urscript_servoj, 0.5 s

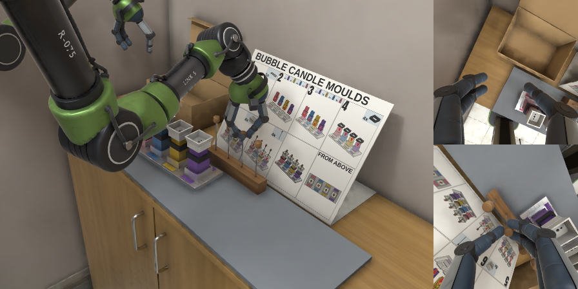R joints -7 12 94 -28 -77 -134, 587 -208 150, 0 0 -100, -78 63 0, 4, tips 0 -10 144, 12 10 145, -12 12 146. L joints 8 20 96 39 -96 100, 640 234 241, 26 5 -97, 22 -98 0, 62, tips 0 40 145, 12 -39 147, -12 -39 146. Torso joints 837. Base. Camera -136 -716 678, 65 54 -54, 65 -76 3
servoj([-0.1255, 0.2050, 1.6358, -0.4946, -1.3465, -2.3436]) # right
rq_move(248) # right
set_thumb([0.000, -0.010, 0.144]) # right
set_index([0.012, 0.010, 0.145]) # right
set_middle([-0.012, 0.012, 0.146]) # right
servoj([0.1427, 0.3528, 1.6752, 0.6835, -1.6709, 1.7492]) # left
rq_move(131) # left
set_thumb([0.000, 0.040, 0.145]) # left
set_index([0.012, -0.039, 0.147]) # left
set_middle([-0.012, -0.039, 0.146]) # left
set_torso([0.837])
set_base([0.000, 0.000, 0.0000])

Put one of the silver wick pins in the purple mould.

servoj([-0.1559, 0.2375, 1.8517, -0.4643, -1.5525, -2.4850]) # right
rq_move(255) # right
set_thumb([0.000, 0.004, 0.137]) # right
set_index([0.012, -0.001, 0.140]) # right
set_middle([-0.012, -0.002, 0.140]) # right
rq_move(129) # left
set_middle([-0.012, -0.039, 0.147]) # left
set_base([0.000, 0.000, 0.0001])
